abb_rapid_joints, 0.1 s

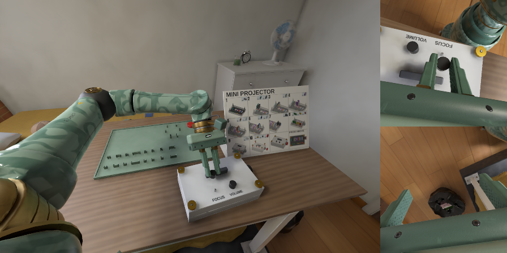R joints 65 85 -35 115 146 -137 47, 401 -442 981, 0 0 -100, -56 83 0, 110. L joints 103 50 -94 101 158 -93 125, 440 149 929, -41 -52 -75, -79 61 0, 21. Torso joints 233. Base. Head 36 35. Camera 184 51 1283, 66 47 -58, 58 -81 0
T_ROB_R: MoveAbsJ [65.2,85.1,-35.2,115.2,146.4,-136.7,46.9], vmax, fine, tool0;
T_ROB_R: g_MoveTo 110.0;
T_ROB_L: MoveAbsJ [102.5,50.3,-94.2,101.4,158.0,-93.3,125.1], vmax, fine, tool0;
T_ROB_L: g_MoveTo 20.6;
Set_torso [232.5];
Set_base [0.0,0.0,0.0];
Set_head [35.5,35.4];

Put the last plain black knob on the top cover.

T_ROB_R: MoveAbsJ [65.2,85.1,-35.2,115.2,146.4,-136.6,46.9], vmax, fine, tool0;
T_ROB_L: MoveAbsJ [101.8,49.9,-94.2,103.0,156.3,-91.2,125.5], vmax, fine, tool0;
T_ROB_L: g_MoveTo 0.0;
